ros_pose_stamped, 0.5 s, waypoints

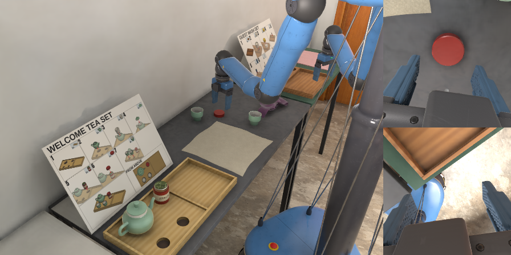R 401 -361 121, 4 -2 -100, 0 -100 2, 94. L 514 184 58, 0 0 -100, 98 18 0, 74. Base. Camera -683 1070 863, 72 -44 -54, -51 -86 1
right_pose: {position: {x: 0.4012, y: -0.3609, z: 0.1212}, orientation: {x: 1.000, y: 0.000, z: 0.020, w: 0.010}}
right_gripper: {position: 0.0940}
left_pose: {position: {x: 0.5144, y: 0.1838, z: 0.0583}, orientation: {x: -0.640, y: -0.768, z: 0.000, w: 0.002}}
left_gripper: {position: 0.0738}
base: {forward: 0.0000, left: 0.0000, turn_left: 0.000}

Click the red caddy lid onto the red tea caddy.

left_pose: {position: {x: 0.5116, y: 0.1952, z: 0.0158}, orientation: {x: -0.640, y: -0.768, z: 0.000, w: 0.000}}
base: {forward: 0.0003, left: 0.0000, turn_left: 0.000}
